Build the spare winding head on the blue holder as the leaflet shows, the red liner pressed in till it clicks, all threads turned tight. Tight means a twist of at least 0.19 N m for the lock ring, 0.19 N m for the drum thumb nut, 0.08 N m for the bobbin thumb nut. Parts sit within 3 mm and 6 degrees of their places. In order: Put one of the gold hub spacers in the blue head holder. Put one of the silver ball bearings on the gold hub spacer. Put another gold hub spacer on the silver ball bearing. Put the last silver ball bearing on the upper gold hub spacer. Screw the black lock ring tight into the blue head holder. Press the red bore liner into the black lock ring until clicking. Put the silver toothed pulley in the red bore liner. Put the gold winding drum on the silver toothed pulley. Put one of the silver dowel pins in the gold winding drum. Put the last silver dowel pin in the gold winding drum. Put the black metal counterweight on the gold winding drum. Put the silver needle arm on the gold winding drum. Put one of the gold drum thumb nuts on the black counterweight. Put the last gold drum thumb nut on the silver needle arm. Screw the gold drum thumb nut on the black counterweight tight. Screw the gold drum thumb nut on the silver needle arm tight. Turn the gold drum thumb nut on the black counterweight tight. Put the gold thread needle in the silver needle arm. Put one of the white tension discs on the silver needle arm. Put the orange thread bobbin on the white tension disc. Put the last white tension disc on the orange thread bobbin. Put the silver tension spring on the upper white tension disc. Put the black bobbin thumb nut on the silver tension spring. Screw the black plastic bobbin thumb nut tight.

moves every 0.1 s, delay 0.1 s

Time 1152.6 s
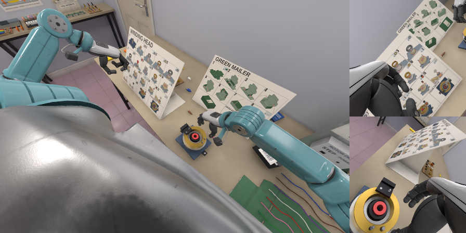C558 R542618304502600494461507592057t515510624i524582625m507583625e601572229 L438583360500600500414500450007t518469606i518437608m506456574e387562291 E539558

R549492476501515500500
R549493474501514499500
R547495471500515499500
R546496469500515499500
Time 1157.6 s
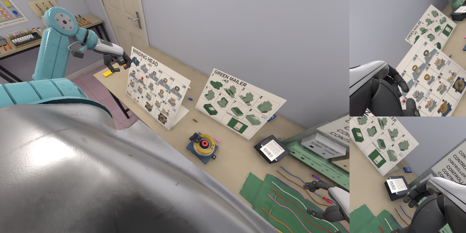C558 R614617239500600500549500587057t515510624i524582625m507583625e605539151 L441583364500600500414500450007t518469606i518437608m506456574e395573302 E539558

B486556462
B485560460
B484563458
B484565456
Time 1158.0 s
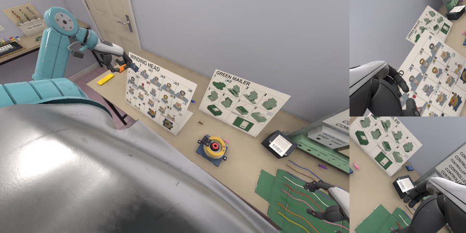C558 R614617239500600500549500587057t515510624i524582625m507583625e605539151 L441583364500600500414500450007t518469606i518437608m506456574e395573302 E539558

B483567455
B483569454
B483570453
B483571452
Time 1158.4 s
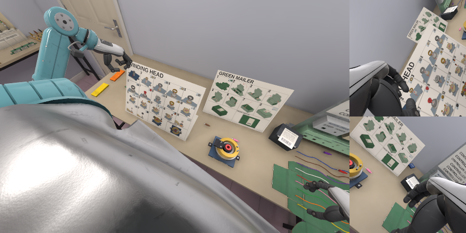C558 R614617239500600500549500587057t515510624i524582625m507583625e605539151 L441583364500600500414500450007t518469606i518437608m506456574e395573302 E539558

R500500501 B482571452
B482571452
B483571452
B483571453
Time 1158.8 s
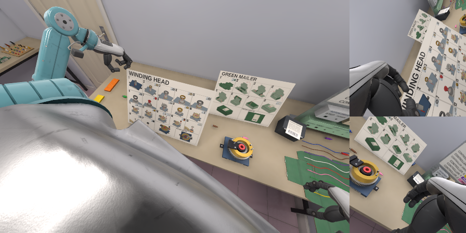C558 R614617239500600500549500587057t515510624i524582625m507583625e605539151 L441583364500600500414500450007t518469606i518437608m506456574e395573303 E539558

B483569454
B483567455
B483566456
B484564457
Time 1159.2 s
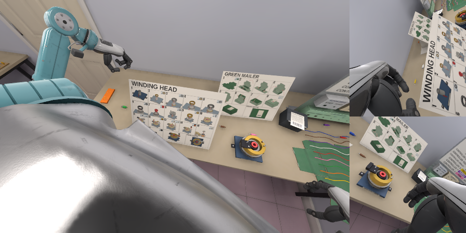C558 R614617239500600500549500587057t515510624i524582625m507583625e605539151 L441583364500600500414500450007t518469606i518437608m506456574e395573302 E539558

B485560459
B486557461
B486554464
B487550466
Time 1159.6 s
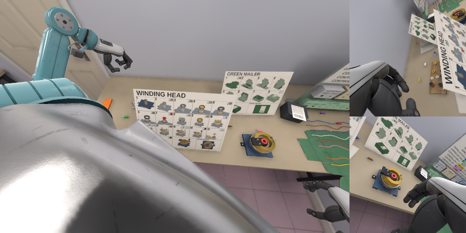C558 R614617239500600500549500587057t515510624i524582625m507583625e606539151 L441583364500600500414500450007t518469606i518437608m506456574e395573301 E539558

B488546469
B489542472
B490538475
B491533478
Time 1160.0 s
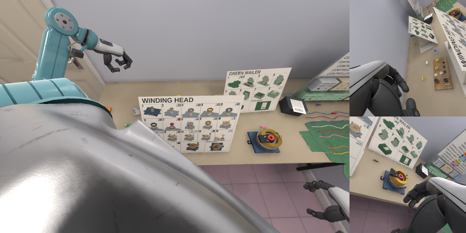C558 R614617239500600500549500587057t515510624i524582625m507583625e607539151 L441583364500600500414500450007t518469606i518437608m506456574e396573300 E539558

B492528481
B493522484
B495517488
B497512492
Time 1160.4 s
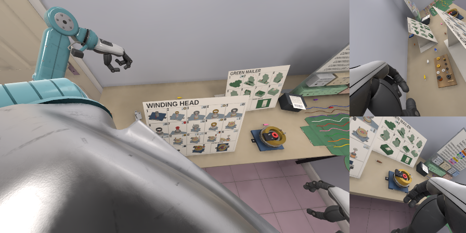C558 R614617239500600500549500587057t515510624i524582625m507583625e609539151 L441583364500600500414500450007t518469606i518437608m506456574e397573299 E539558

B498507495
hold
hold
hold
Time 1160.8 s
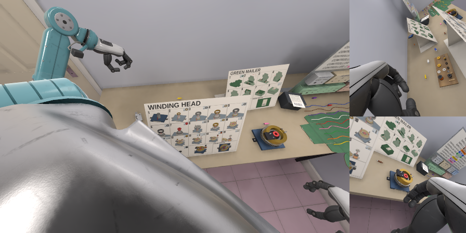C558 R614617239500600500549500587057t515510624i524582625m507583625e610539151 L441583364500600500414500450007t518469606i518437608m506456574e397573299 E539558

hold
hold
hold
hold
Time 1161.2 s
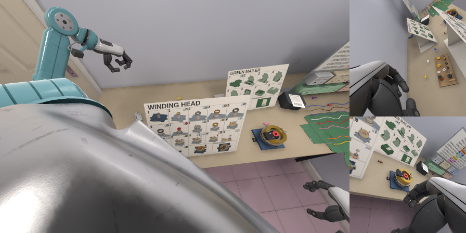C558 R614617239500600500549500587057t515510624i524582625m507583625e610539151 L441583364500600500414500450007t518469606i518437608m506456574e397573299 E539558

L500506500t500502500i499498500
L499515500500501500500t499507501i498493500
L497527499500502500500t499512501i498487500
L497537499500503500500t498513503i498485503
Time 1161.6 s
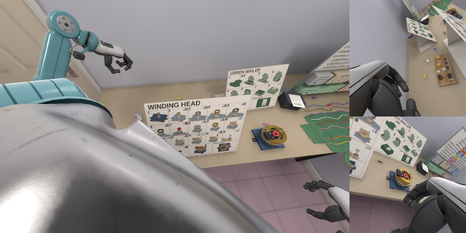C558 R614617239500600500549500587057t515510624i524582625m507583625e610539151 L441587364500600500413500450013t517473607i517433608m506456574e398576296 E539558

L496547499500503500500t498510502
L496555499500503500500t499507502i499494502
L495558499500504500500
L495557499500504500500t500502500
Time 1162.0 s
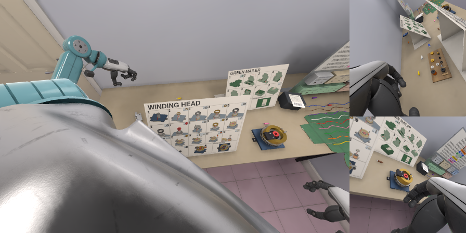C558 R614617239500600500549500587057t515510624i524582625m507583625e610539151 L439608363500600500411500454032t516485609i515420611m506456574e400582289 E539558

L495557499500503500500
L496557499501503500500
L496557499501504501500
L496557499500504501500
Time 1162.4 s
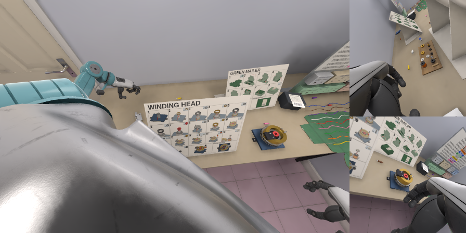C558 R614617239500600500549500587057t515510624i524582625m507583625e610539151 L437632363501600500409500459033t516486609i515420611m506456574e405588286 E539558

L495557499500503500500
L496556499501503500500
L496551499501503500500
L497543499500503501500
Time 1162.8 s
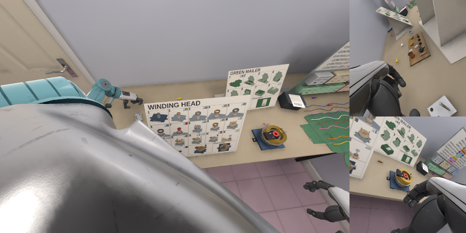C558 R614617239500600500549500587057t515510624i524582625m507583625e610539151 L436656363500600500407500464033t516486609i515420611m506456574e412592289 E539558

L498531500500502501500
L498519500
L499509500
hold
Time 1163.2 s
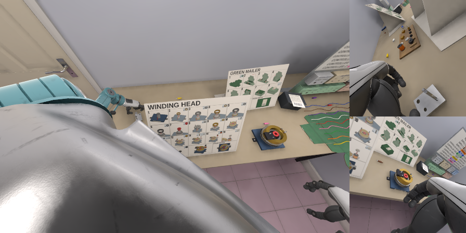C558 R614617239500600500549500587057t515510624i524582625m507583625e610539151 L435668362500600500406500467034t516486609i515420611m506456574e415594293 E539558

hold
hold
L499502500
L499505500
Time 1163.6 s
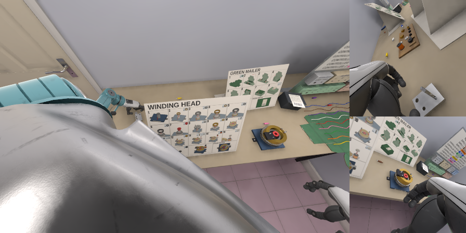C558 R614617239500600500549500587057t515510624i524582625m507583625e610539151 L434669362500600500406500466034t516486609i515420611m506456574e415594293 E539558

L499509501
L499513501
L499515501
L500515500
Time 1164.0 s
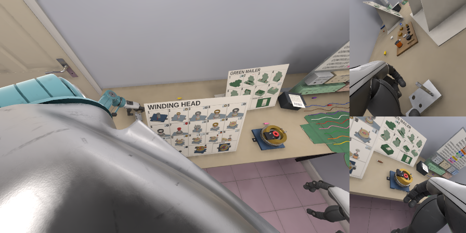C558 R614617239500600500549500587057t515510624i524582625m507583625e610539151 L434674363500600500406500466034t516486609i515420611m506456574e418594295 E539558

L500514500
L500513500
L500510500
L500507500t500498498i500502497
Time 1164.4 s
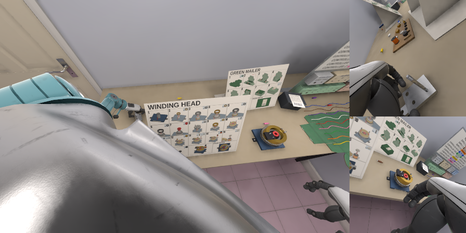C558 R614617239500600500549500587057t515510624i524582625m507583625e610539151 L434679363500600500406500466034t516486609i515420611m506456574e421595299 E539558

L500504500t500497500i500503500
L500502500t500498498i500502498
L499502500t500498500i500501500
Lt501495499i501505498m500500498
